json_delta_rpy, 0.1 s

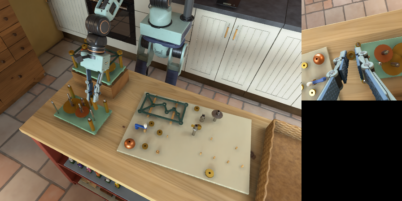R 718 -1 1051, 47 4 -88, 6 -100 -1, 17. Base. Camera 1120 446 1703, -58 -26 -77, -43 90 1

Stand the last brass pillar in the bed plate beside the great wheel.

{"arm": {"position": {"x": 4.5, "y": -26.6, "z": 1.2}, "rotation": {"roll": -0.1, "pitch": -0.1, "yaw": -2.9}, "grip": 0.00}}
